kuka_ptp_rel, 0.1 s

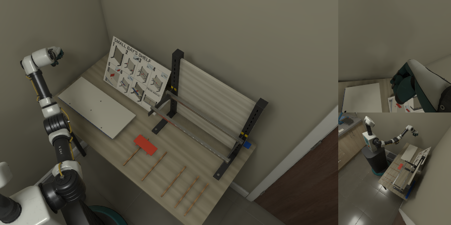R joints 76 9 55 -10 -83 5, 720 -377 293, 9 -17 -98, 94 -30 13, 0, tips 21 44 80, 17 47 124, 6 44 74, -10 41 66, -22 39 60. Torso joints 278. Base. Camera -405 -315 1410, 42 -30 -86, -55 -83 2

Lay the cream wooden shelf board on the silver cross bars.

PTP_REL {A1 -2.35, A2 1.23, A3 1.05, A4 -0.76, A5 0.14, A6 0.37}
